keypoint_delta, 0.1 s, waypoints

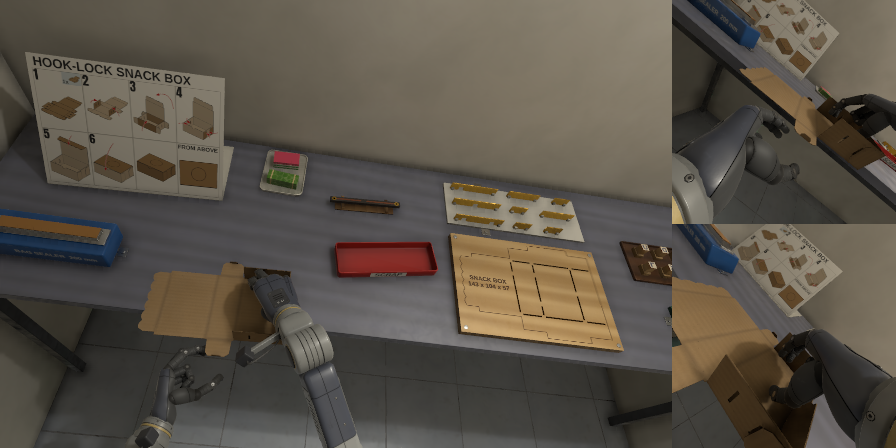R -35 858 373, -15 94 31, -43 -34 84, 48, tips 15 17 124, 24 79 126, 6 79 126, -10 40 66, -22 39 59. L -133 913 243, 77 27 58, 60 1 -80, 51, tips 15 -14 124, 24 -79 126, 6 -80 125, -10 -41 66, -21 -39 60. Base. Camera 884, 12 82 56, 99 -15 0

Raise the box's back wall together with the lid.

R499508500502502495496497507t500493501i500499500m500500500r500499500l500500500 L502501501503501495498501502t500500500m500500500r500500500l500500500 B500500500
